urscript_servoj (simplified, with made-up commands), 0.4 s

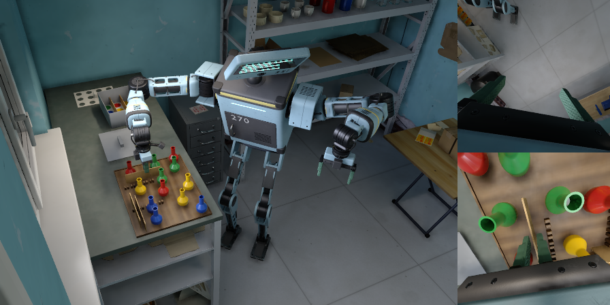R joints 111 67 -98 105 87 -81 82, 467 -384 68, 0 0 -100, 69 72 0, 14. L joints 21 111 12 112 113 -90 25, 378 456 262, 0 0 -100, 0 100 0, 110. Torso joints 439. Base. Camera 1674 485 1376, -72 -27 -64, -38 93 3
right: servoj([1.9438, 1.1710, -1.7105, 1.8320, 1.5160, -1.4173, 1.4300])
right: rq_move(222)
left: servoj([0.3590, 1.9341, 0.2081, 1.9613, 1.9677, -1.5776, 0.4374])
left: rq_move(0)
set_torso([0.439])
set_base([0.000, 0.000, 0.0000])

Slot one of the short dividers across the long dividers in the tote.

right: servoj([1.9117, 1.1659, -1.7179, 1.8228, 1.4946, -1.3829, 1.4296])
set_base([0.000, 0.000, 0.0004])
